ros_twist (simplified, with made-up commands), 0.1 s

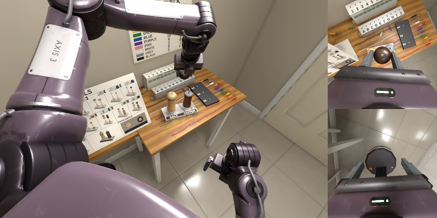R 371 -56 90, 0 0 -100, 0 -100 0, 110. L 631 265 295, 37 26 -89, 57 -82 0, 50. Base. Head 33 49. Camera 120 44 680, 54 36 -76, 55 -84 0

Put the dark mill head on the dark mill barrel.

right_twist: {linear: {x: 0.000, y: 0.000, z: 0.000}, angular: {x: 0.00, y: 0.00, z: 0.00}}
right_gripper: {position: 0.110}
left_twist: {linear: {x: 0.118, y: -0.067, z: -0.162}, angular: {x: 0.02, y: 0.01, z: 0.22}}
left_gripper: {position: 0.046}
cmd_vel: {linear: {x: 0.000, y: 0.000}, angular: {z: 0.00}}
head: {pan: 0.00, tilt: 0.00}
